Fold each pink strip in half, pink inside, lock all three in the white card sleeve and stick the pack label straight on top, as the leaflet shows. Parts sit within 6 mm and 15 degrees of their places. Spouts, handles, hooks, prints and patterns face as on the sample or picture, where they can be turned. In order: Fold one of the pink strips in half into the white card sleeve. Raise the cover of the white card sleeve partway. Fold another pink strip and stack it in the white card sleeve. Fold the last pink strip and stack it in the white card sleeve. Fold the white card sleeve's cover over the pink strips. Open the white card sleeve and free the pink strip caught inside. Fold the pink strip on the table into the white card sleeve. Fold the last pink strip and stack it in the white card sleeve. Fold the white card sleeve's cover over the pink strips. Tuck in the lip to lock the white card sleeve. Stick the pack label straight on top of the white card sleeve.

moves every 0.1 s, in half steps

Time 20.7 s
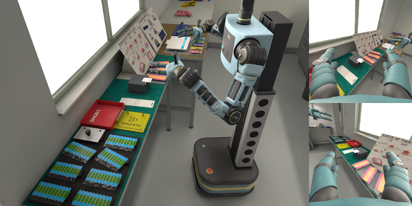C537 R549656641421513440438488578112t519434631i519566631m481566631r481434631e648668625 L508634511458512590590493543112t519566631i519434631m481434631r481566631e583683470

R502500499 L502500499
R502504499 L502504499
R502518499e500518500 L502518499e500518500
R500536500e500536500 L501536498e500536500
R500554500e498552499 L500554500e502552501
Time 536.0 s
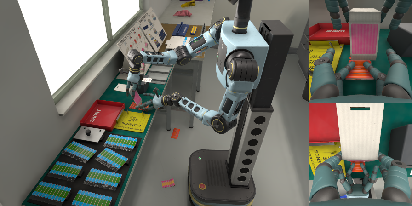C537 R463693539486599504528500596062t520460632i519538631m481556632r481442633e535655572 L475711533409530529530500595112t519566631i519434631m481479633r481515633e574686459

Lm500503498r500505498
Lm500505497r500508498
Lm500506497r500507498
Lm500506497r500509499
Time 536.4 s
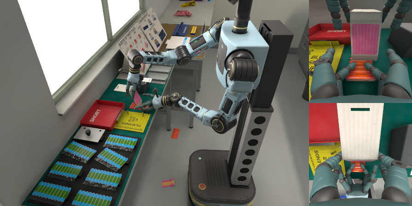C537 R462693539486599504528500596062t520460632i519538631m481556632r481442633e535655572 L474711532409530528530500595112t519566631i519434631m481482630r481518630e573686459

Lr500508500
Lm500503501r500507503
R504500499
R511498497
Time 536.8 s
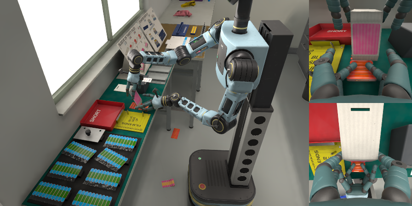C537 R462693539486599504528500596062t520460632i519538631m481556632r481442633e535655572 L474711532409530528530500595112t519566631i519434631m481484630r481520630e573686459

R518498495
R523498494
R525498495
R525498495i500499499m500501500r500497499
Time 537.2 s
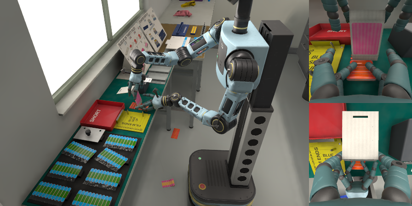C537 R465692538486599504528500596061t520461632i519538631m481556632r481442633e537658573 L474711532409530528530500595112t519566631i519434631m481484631r481520630e573686458

R525496495i500498499
R525496495
R525494495i500497500m500501500r500498500
R525496495i500496500m500501500
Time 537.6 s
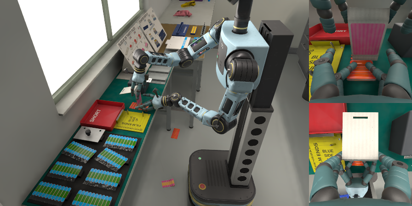C537 R470691536486599504528500596061t520461632i519538631m481557632r481440632e539660574 L474711532409530528530500595112t519566631i519434631m481484631r481520630e573686459

R525496493r500499500
R525496493e506508506
R523496494
hold
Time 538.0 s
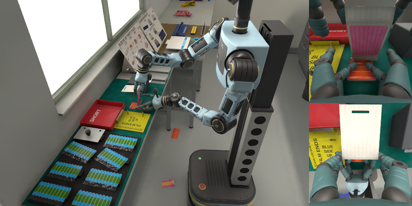C537 R474691535486599504528500596061t520461632i519538631m481558632r481439632e540662575 L474711532409530528530500595112t519566631i519434631m481484631r481520630e573686459

hold
hold
hold
hold
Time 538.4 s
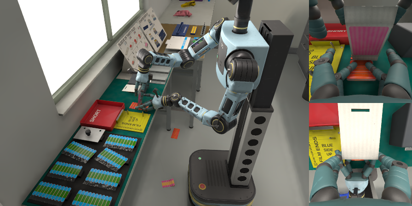C537 R475691535486599504528500596061t520461632i519538631m481558632r481439632e540662575 L474711532409530528530500595112t519566631i519434631m481484631r481520630e573686459

hold
R499500502
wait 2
R499500502
hold
R499496502
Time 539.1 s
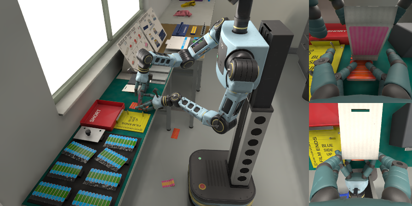C537 R475691535486599504528500596061t520461632i519538631m481558632r481439632e540662575 L474711532409530528530500595112t519566631i519434631m481484631r481520630e573686459

R497494503
R497490503
R497490503
R498488501
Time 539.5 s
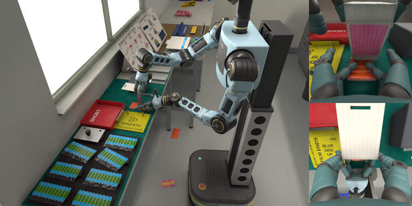C537 R474690535486599504528500596061t520461632i519538631m481558632r481439632e540662575 L475711532409530528530500595112t519566631i519434631m481484631r481520630e574686458

R498490501
hold
R499494502i500498500m500501500r500498499
Ri500496500
